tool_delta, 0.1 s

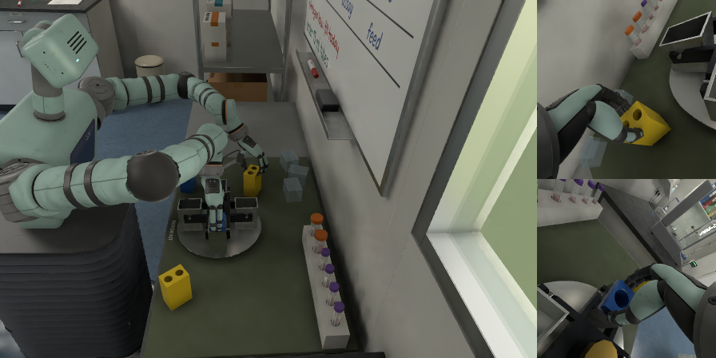R -105 673 697, 1 100 0, 9 0 -100, 51, tips 13 8 105, 17 72 105, 4 72 105. L -22 695 947, 0 100 0, -93 0 36, 33, tips 13 -15 104, 18 -61 105, 3 -61 105. Base. Camera 801, 2 61 79, 100 -4 0

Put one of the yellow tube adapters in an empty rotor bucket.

R500500499500500500485t500511499i499493499m501496500 L500500499500500500485t502480495i499514497m500508498 B500500500
